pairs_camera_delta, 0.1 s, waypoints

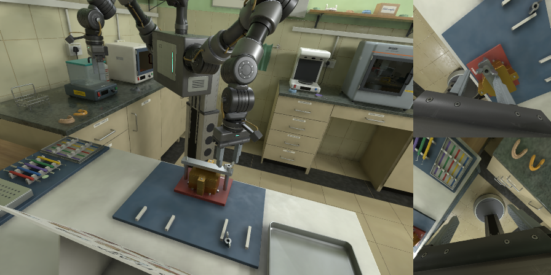R -464 -275 921, -9 87 48, -57 -44 70, 110. L 68 76 696, -9 87 48, -88 16 -45, 53. Base. Camera 526, 9 -87 -48

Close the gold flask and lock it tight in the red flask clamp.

R: position x=+0 y=+0 z=+0 | L: position x=+22 y=-6 z=+20 rotation rx=+0.0 ry=-0.1 rz=+0.1 | base forward=+0 left=+0 turn_left=-0.1
